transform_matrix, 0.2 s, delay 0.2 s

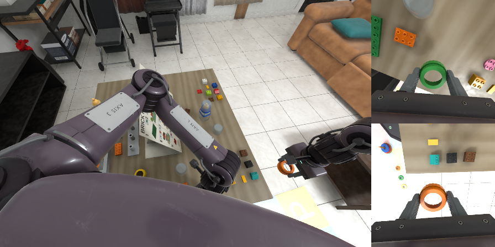R 384 -329 153, 0 0 -100, 88 48 1, 54. L 239 -35 67, 0 0 -100, 74 -67 0, 54. Base. Head 14 57. Camera 149 32 717, 50 12 -85, 25 -97 0
right matrix: -0.483 0.875 0.004 0.384 0.875 0.483 0.004 -0.329 0.002 0.005 -1.000 0.153; gripper: 0.054
left matrix: 0.667 0.745 -0.001 0.239 0.745 -0.667 -0.003 -0.035 -0.003 0.002 -1.000 0.067; gripper: 0.054
base: 0.000 0.000 0.000
head: 0.249 1.001

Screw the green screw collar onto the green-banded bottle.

right matrix: -0.483 0.875 0.003 0.384 0.875 0.483 0.004 -0.329 0.002 0.005 -1.000 0.153; gripper: 0.048
left matrix: 0.184 0.983 -0.002 0.238 0.983 -0.184 0.001 -0.036 0.001 -0.002 -1.000 0.139; gripper: 0.048
